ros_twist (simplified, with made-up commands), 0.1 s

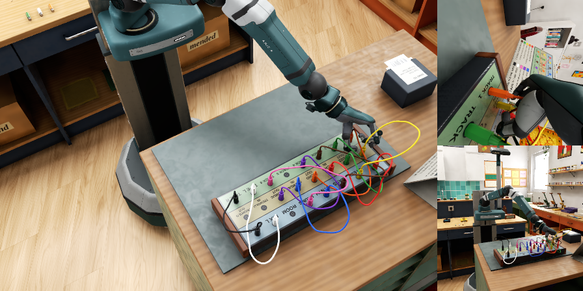R 702 441 82, 73 -12 -67, 16 99 0, 19, tips 17 23 107, 17 71 108, 6 43 74. Base. Camera 1245 -135 1147, -56 16 -81, 38 92 -7

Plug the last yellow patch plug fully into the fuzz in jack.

twist: {linear: {x: -0.026, y: 0.005, z: 0.032}, angular: {x: 0.00, y: 0.00, z: 0.00}}
gripper: {position: 0.019}
thumb: {thumb_x: 0.000, thumb_y: 0.000, thumb_z: 0.000}
index: {index_x: 0.000, index_y: 0.000, index_z: 0.000}
middle: {middle_x: 0.000, middle_y: 0.000, middle_z: 0.000}
cmd_vel: {linear: {x: 0.000, y: 0.000}, angular: {z: 0.00}}
